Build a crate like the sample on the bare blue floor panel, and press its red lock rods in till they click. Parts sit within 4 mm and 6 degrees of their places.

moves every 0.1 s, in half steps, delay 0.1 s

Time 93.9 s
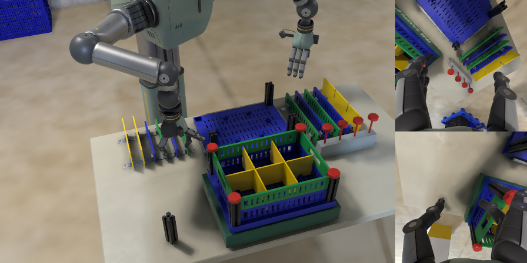C540 R468760527500600500580499560069t500456645i523600631m500543646r477601631e400668552 L589731616500600500545500589126t500576645i523426647m500426647r477426647e578639689

B492481560
B493485547
B495490532
B498496515
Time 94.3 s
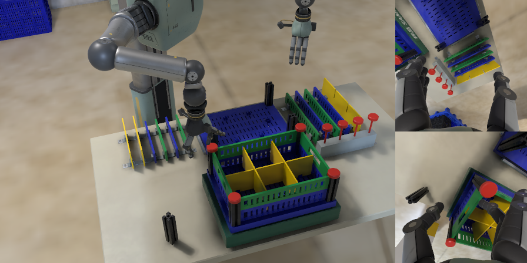C540 R487760529500600500568499573069t500456645i523600631m500543646r477601631e417668541 L590731638500600500529500596126t500576645i523426647m500426647r477426647e567639708

hold
hold
hold
hold
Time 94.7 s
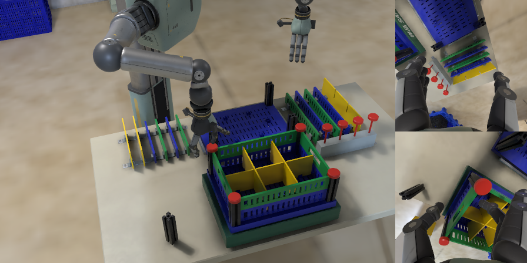C540 R491760530500600500567500575069t500456645i523600631m500543646r477601631e420668540 L591731641500600500526500597126t500576645i523426647m500426647r477426647e566639710

hold
R483498482 L497498504
R469500459
R452502435
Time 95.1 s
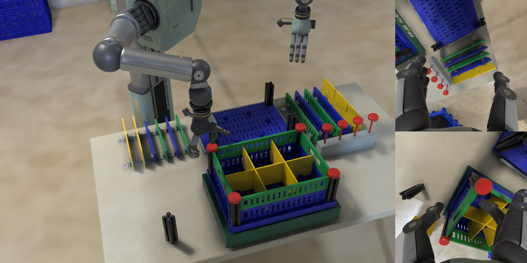C540 R489760528500600500566500575069t500456645i523600631m500543646r477601631e419669540 L591731641500600500526500597126t500576645i523426647m500426647r477426647e566639710

R439502419
R431502407
R429502404e487502502
R429508404e500500500
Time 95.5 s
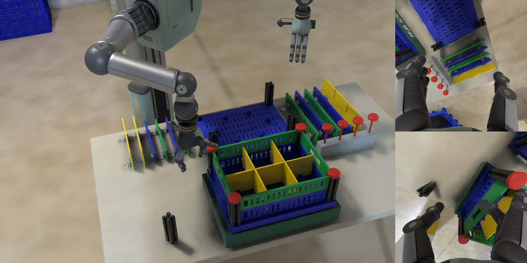C540 R477761511501600501566499575069t500456645i523600631m500543646r477601631e412671541 L591731641500600500526500597126t500576645i523426647m500426647r477426647e566639710

R433518405
R439544417
R447568428
R463582452
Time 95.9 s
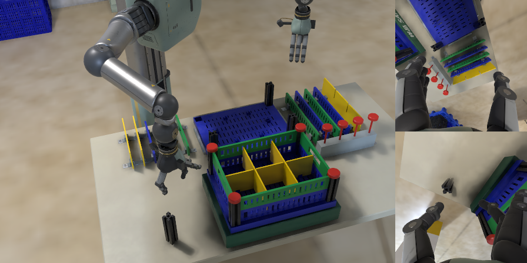C540 R461769488500600501567499575069t500456645i523600631m500543646r477601631e414675540 L591731641500600500526500597126t500576645i523426647m500426647r477426647e566639710

R479582473
R492568490e524544494
R496548499496500499500e511538498
R497522504e506520499
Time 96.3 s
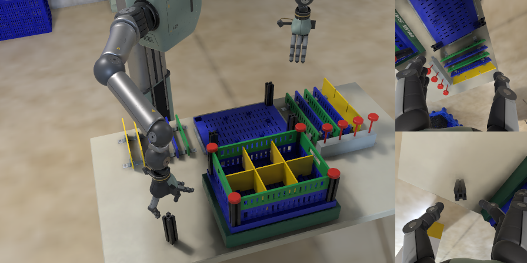C540 R457784482500600501566499575069t500456645i523600631m500543646r477601631e418682539 L591731641500600500526500597126t500576645i523426647m500426647r477426647e566639710

Re508506500
Le500508492
hold
hold
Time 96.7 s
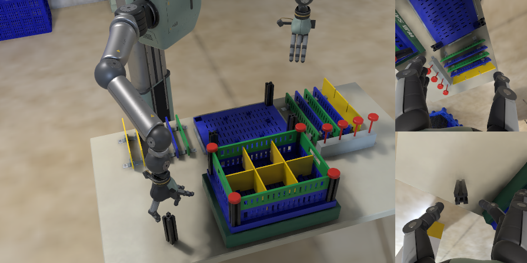C540 R457787482500600500566500575069t500456645i523600631m500543646r477601631e418685539 L591731641500600500526500597126t500576645i523426647m500426647r477426647e566638710

R502494502
hold
R501496506
R503496507
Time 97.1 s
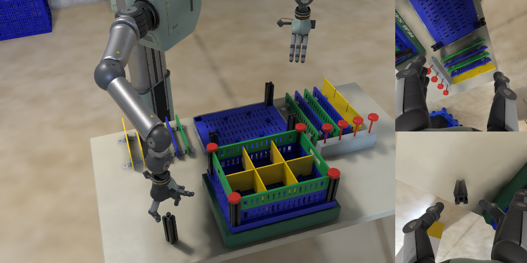C540 R457787482500600500566500575069t500456645i523600631m500543646r477601631e417685539 L591731641500600500526500597126t500576645i523426647m500426647r477426647e566639710

hold
hold
hold
R497518504500496500500t500503500i500502498m500497500r500502498e519502498
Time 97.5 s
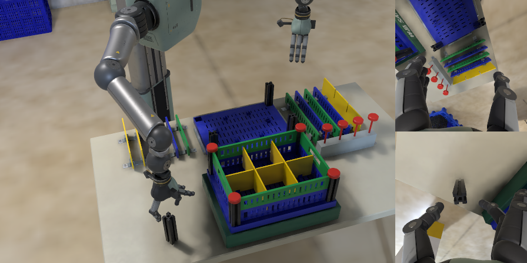C540 R457787482500600500566500575069t500456645i523600631m500543646r477601631e417685539 L591731641500600500526500597126t500576645i523426647m500426647r477426647e566639710

R495540505502494502500t500507500m500493500e529516500
R497548504500494502500t500510500m500490500e529526500
R497542504t500512500m500489500
R499522504t500512500m500488500
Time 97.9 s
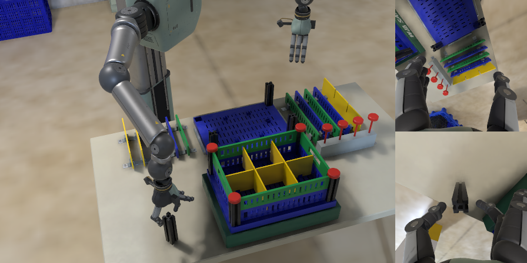C540 R457797482499600500563500577052t500464645i523599632m500534647r477600632e421689539 L591731641500600500526500597126t500576645i523426647m500426647r477426647e566639710

Rt500512500m500488500
R499496504t500512500m500488500
Rm500492500
Rt500504499m500494498r500502498
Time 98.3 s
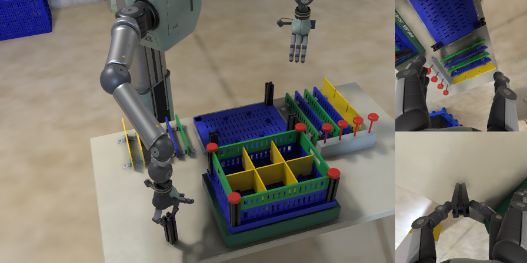C540 R457798482500600500563500577028t500476645i523599632m500522647r477600632e421690539 L591731641500600500526500597126t500576645i523426647m500426647r477426647e566639710

Rt500508497i500499500m500486495r500499500
Rt500514495i500496503m500478491r500496503
Rt500514495i500494504r500494504
R499492504t500513496i500495503m500482494r500495503
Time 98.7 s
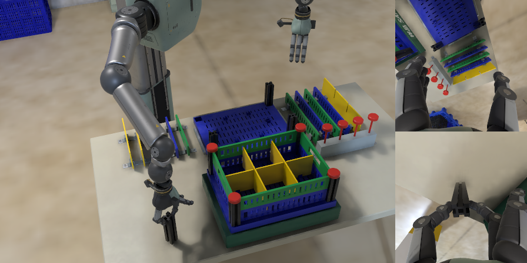C540 R457798482499600500563500577024t500478644i523593637m500519646r477593637e421690539 L591731641500600500526500597126t500576645i523426647m500426647r477426647e566639710

R499472504i500498502r500498502
R498448508
R500422518i500501499m500482493r500501499
R502404533500498500500t500513496m500480492
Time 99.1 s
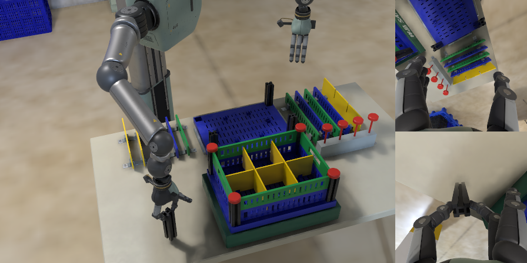C540 R457788483500600500563500577024t500478644i523589640m500519646r477589640e416685539 L591731641500600500526500597126t500576645i523426647m500426647r477426647e566639710

R506402562502496500500t500514495i500498501m500479491r500498501
R508416591502494500500i500496502r500496502
R510436614500492500500i500496503r500496503
R514454625500492500500i500495502m500479492r500495502
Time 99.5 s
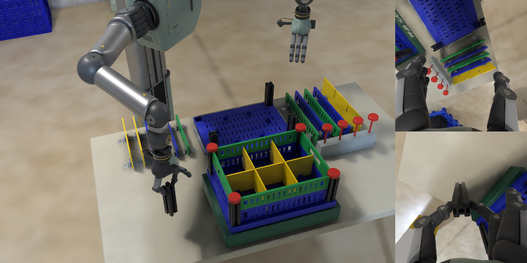C540 R458772498500600500561500580023t500478644i523586641m500519646r477586641e405680541 L591731641500600500526500597126t500576645i523426647m500426647r477426647e566639710

R522464627502492500500e471496511
R530466626502490500500i500500499r500500499e489490506
R541468624502490500500i500497501r500497501e506482499
R549468622502492500500i500495502r500495502e532478492
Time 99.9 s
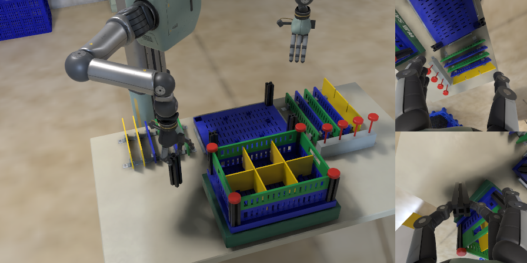C540 R465763527500600499554501584023t500478644i523583643m500519646r477583643e395678544 L591731641500600500526500597126t500576645i523426647m500426647r477426647e566639710

R558466620504490501500e549462487
R564468619504490501500e570454485
R569468614502492500500e585436490
R572468610502492500500e597434495
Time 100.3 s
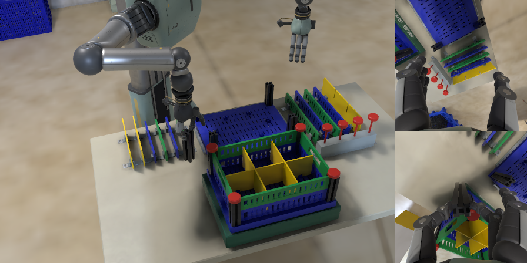C540 R477757549500600500549500587023t500478644i523578645m500519646r477578645e403672542 L591731641500600500526500597126t500576645i523426647m500426647r477426647e566639710

R572468602502492500500e602442502
R569470595502490498500e600454508
R554476576502492498500e579460512
R537484552502496500500e560460516
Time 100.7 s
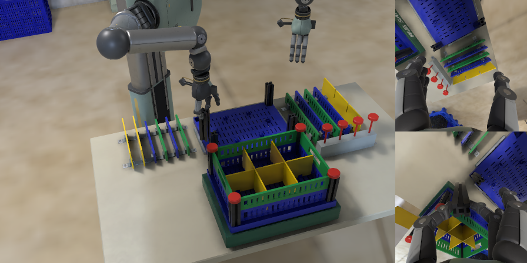C540 R492751570500600500543500590023t500478644i523578645m500519646r477578645e424659542 L591731641500600500526500597126t500576645i523426647m500426647r477426647e566639710

R519490526e533474511
hold
hold
hold
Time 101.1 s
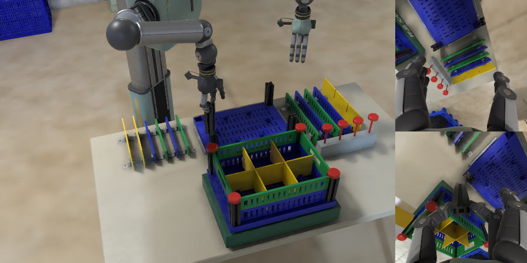C540 R495749575500600500543500590023t500478644i523578645m500519646r477578645e432653545 L591731641500600500526500597126t500576645i523426647m500426647r477426647e566639710

hold
hold
hold
R498500502
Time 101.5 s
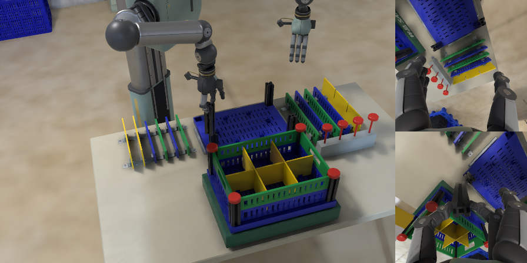C540 R495749574500600500543500590023t500478644i523578645m500519646r477578645e432653545 L591731641500600500526500597126t500576645i523426647m500426647r477426647e566639710

hold
hold
hold
B500502498
B499508491
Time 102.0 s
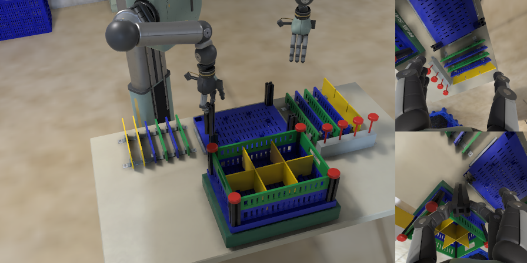C540 R495750574500600500543500590023t500478644i523578645m500519646r477578645e432654545 L591731641500600500526500597126t500576645i523426647m500426647r477426647e566639710

B498518481
R501496506 B498527471
B497535462
B496543454
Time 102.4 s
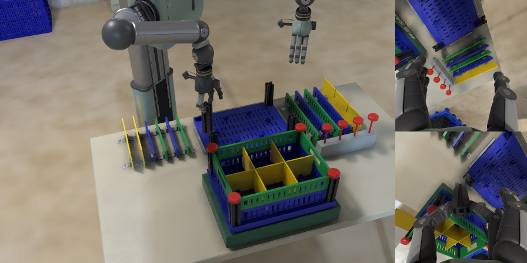C540 R492750577500600501547499588023t500478644i523578645m500519646r477578645e428654551 L591731639500600501531499595126t500576645i523426647m500426647r477426647e571639710

B496550446
B497556440
B497561434
B497564430
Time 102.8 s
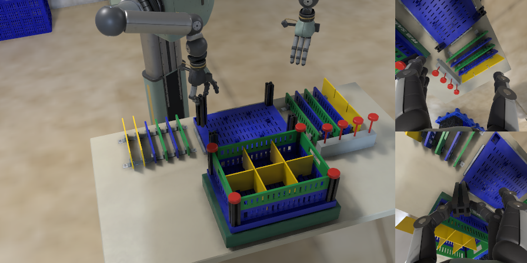C540 R486749589500600500561500579023t500478644i523578645m500519646r477578645e418654574 L594731635500600500546500589126t500576645i523426647m500426647r477426647e585639707

B497566427
B497569425
B496569425
B496568426
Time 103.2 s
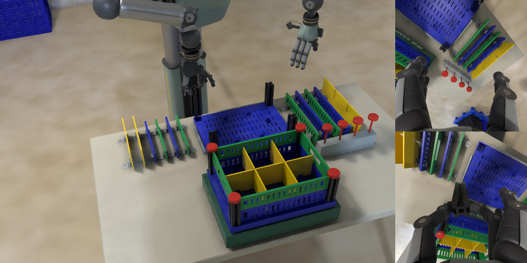C540 R481750606500600500577500564023t500478644i523578645m500519646r477578645e411654606 L596731626500600500564500576126t500576645i523426647m500426647r477426647e603639699

B497565430
B497560434
B497556439
B497551444
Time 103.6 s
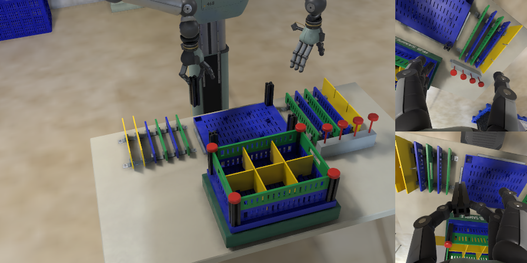C540 R480749624500600500589500546023t500478644i523578645m500519646r477578645e411654639 L597731619500600500579500561126t500576645i523426647m500426647r477426647e618639689

B497544452
B497536460
B497528469
B498519479
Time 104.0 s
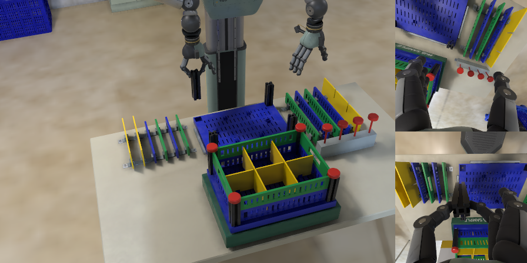C540 R482749636500600500595500532023t500478644i523578645m500519646r477578645e416654661 L596731613500600500588500548126t500576645i523426647m500426647r477426647e628639679

B499510489
hold
hold
hold
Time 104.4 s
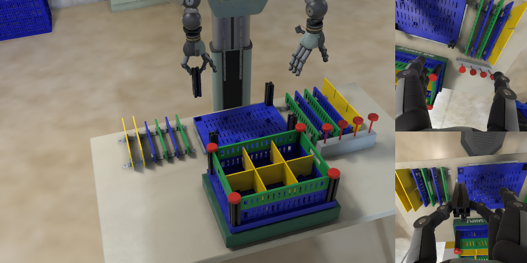C540 R482750639500600500596500528023t500478644i523578645m500519646r477578645e417654667 L596731612500600500590500545126t500576645i523426647m500426647r477426647e630639676

hold
hold
hold
hold
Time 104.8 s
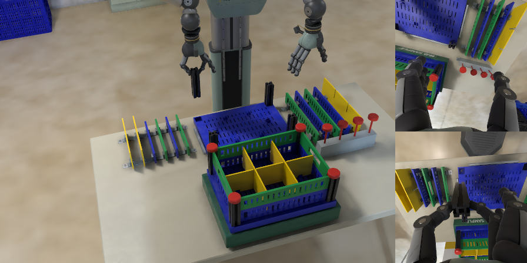C540 R481750639500600500596500528023t500478644i523578645m500519646r477578645e417654667 L595731612500600500590500545126t500576645i523426647m500426647r477426647e630639676

hold
hold
R497514516
R494534529498500500500
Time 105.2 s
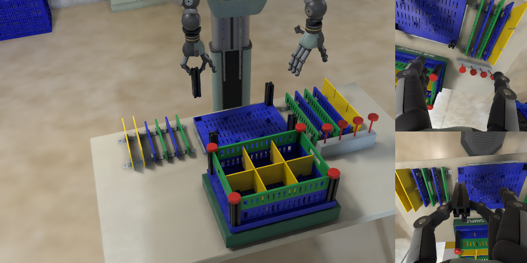C540 R481750639500600500596500528023t500478644i523578645m500519646r477578645e417654667 L595731612500600500590500545126t500576645i523426647m500426647r477426647e630639676

R490558539
R489578543498500500500
R490594539
R494600529498500498500e497570483
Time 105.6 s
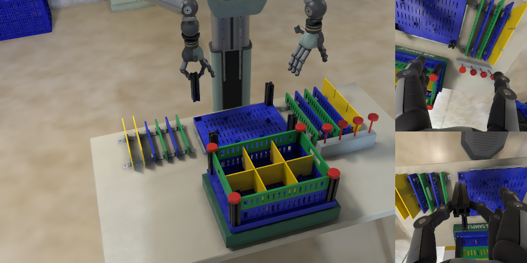C540 R480762646500600499596500528023t500478644i523578645m500519646r477578645e415661666 L595731612500600500590500545126t500576645i523426647m500426647r477426647e630639676

R496592520e494568487
R498580512498500500500e503564486
R499560506e500556492
R501540504
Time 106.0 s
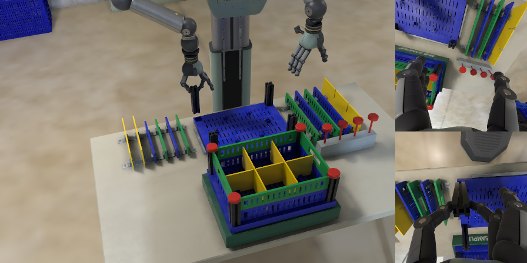C540 R478782650501600499596499528023t500478644i523578645m500519646r477578645e414675663 L595731612500600500590500545126t500576645i523426647m500426647r477426647e630639676

R502520502
hold
hold
hold
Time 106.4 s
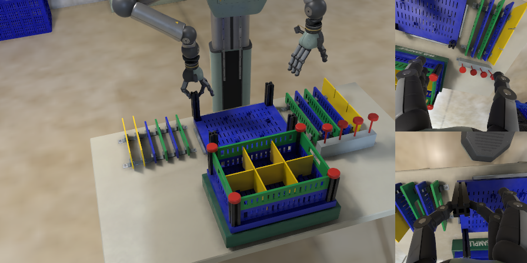C540 R478788650501600498596500528023t500478644i523578645m500519646r477578645e414680662 L595731612500600500590500545126t500576645i523426647m500426647r477426647e630639676

hold
hold
R504500501
R507502497500502498500
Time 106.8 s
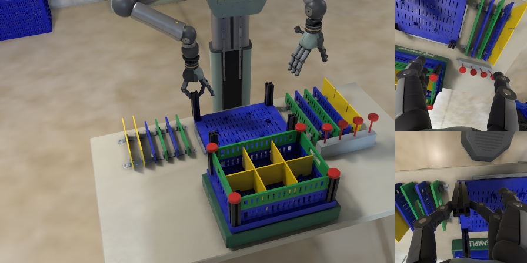C540 R479788650501600498596499528023t500478644i523578645m500519646r477578645e414680662 L595731612500600500590500545126t500576645i523426647m500426647r477426647e630639676

R507502495
R507502495500502500500
R507504497500502500500
R506506499
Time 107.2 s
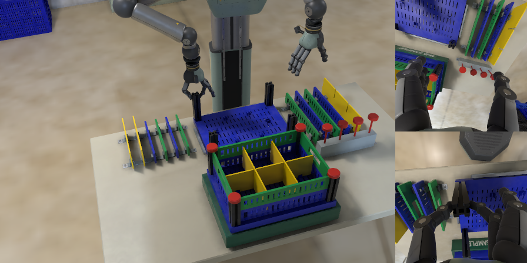C540 R480789649502600499596499527023t500478644i523578645m500519646r477578645e415681661 L595731612500600500590500545126t500576645i523426647m500426647r477426647e630639676

R504506499
R502506500
R500508502
R499510504
